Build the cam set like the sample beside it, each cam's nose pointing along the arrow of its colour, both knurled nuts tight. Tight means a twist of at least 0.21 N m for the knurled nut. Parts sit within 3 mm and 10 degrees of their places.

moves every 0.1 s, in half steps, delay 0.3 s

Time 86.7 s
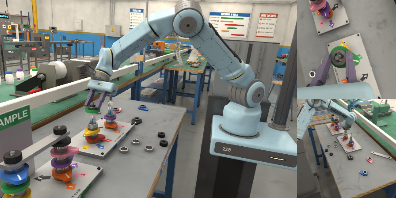C516 R450563440473577442409500541035e530484445

R502532500
R502540500
R500534500
R500524500500500500511
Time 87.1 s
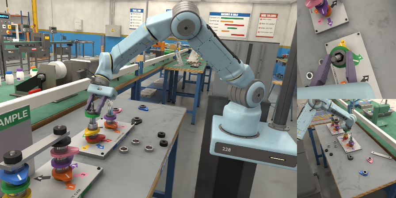C516 R450568440473577442409500541035e528486444

R498510502
R497502504
hold
hold
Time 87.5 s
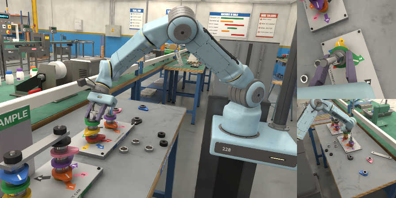C516 R450574440473577441409500541040e526490444

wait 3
R508480515500496500500
R524464528500490500500
R558478516500484500500
R588512488500480500497
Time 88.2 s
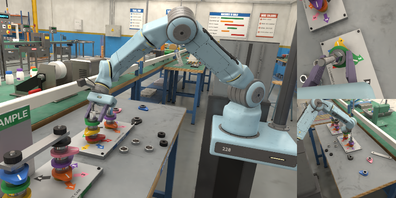C516 R450574440473577441409500541046e525490444

R594546458500478500500
R581568442500478498500
R566576444502480498500
R557568455502482500500
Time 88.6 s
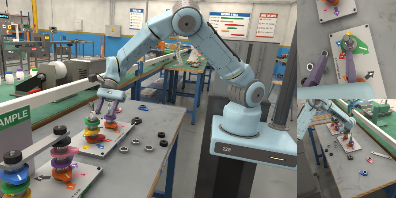C516 R462571442480576439405500531045e530483447

R536554473500486500500
R516538486500490498500
R506522497
hold
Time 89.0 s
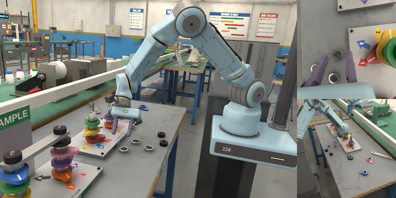C516 R477586431489577437401500516043e530485442

hold
R500500500
R500502500
R500514500
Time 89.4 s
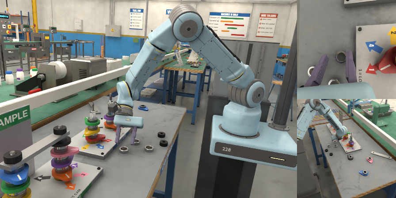C516 R479592429493577437401500512043e528489441

R500526500
R500530500
R500524500500500502479
R500514500
R500508500
